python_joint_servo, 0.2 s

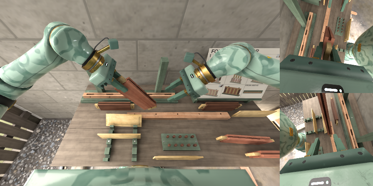R joints 83 62 -74 127 -95 72 -49, 387 -124 290, 0 64 -77, 100 -1 0, 46. L joints 76 42 -57 122 -113 94 -42, 401 60 322, 0 -60 -80, -100 0 0, 24. Torso joints 331. Base. Head 0 51. Camera 145 0 601, 62 0 -78, 0 -100 0
right.servo_j([1.449, 1.074, -1.287, 2.214, -1.653, 1.256, -0.856])
right.gripper.move(0.046)
left.servo_j([1.328, 0.731, -0.994, 2.133, -1.974, 1.632, -0.734])
left.gripper.move(0.024)
torso.move(0.331)
base.move(0.000, 0.000, 0.000)
head.move(-0.001, 0.898)

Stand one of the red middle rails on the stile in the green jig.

right.servo_j([1.482, 1.180, -1.319, 2.227, -1.688, 1.384, -0.979])
left.servo_j([1.471, 0.773, -1.064, 2.068, -1.964, 1.788, -0.847])
left.gripper.move(0.014)
head.move(-0.004, 0.896)
